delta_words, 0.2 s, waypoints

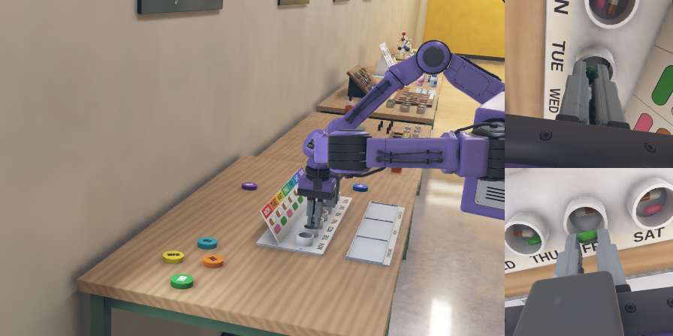R 277 620 1880, 0 100 0, 35 0 94, 19. L 207 618 1689, 1 100 0, -96 1 30, 9. Base. Camera 660, 2 27 96, 100 -6 0

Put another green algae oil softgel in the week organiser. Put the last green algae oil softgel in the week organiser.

R left 1 down 1 cw 2 close 3 L down 3 tipaway 0 close 2 B501500500
